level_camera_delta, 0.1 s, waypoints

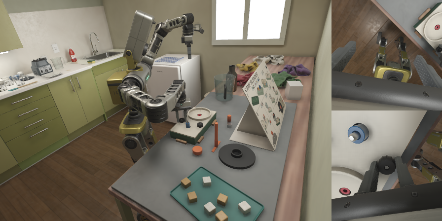R 26 569 937, 0 100 0, -100 0 -4, 32. L 122 278 1248, 0 100 0, -10 0 -99, 110. Base. Camera 1589, -5 47 88, 99 12 0

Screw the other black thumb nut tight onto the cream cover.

R500499500500504500490 L500500500 B500500500
